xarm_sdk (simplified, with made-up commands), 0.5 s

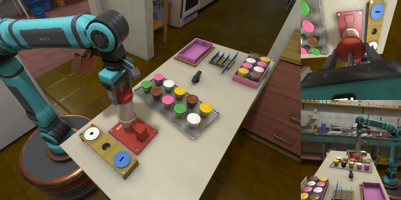R 620 49 227, 0 0 -100, -10 -99 0, 73. Base. Camera 898 -290 642, -31 61 -73, 91 41 -4
arm.set_servo_cartesian([620.0, 48.6, 227.0, 180.0, 0.3, -5.9])
arm.set_gripper_position(564)
base.move(0.0, 0.0, 0.0)

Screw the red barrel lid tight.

arm.set_servo_cartesian([619.8, 48.1, 226.6, 179.9, 0.3, -59.7])
arm.set_gripper_position(542)
base.move(0.1, 0.1, 0.0)
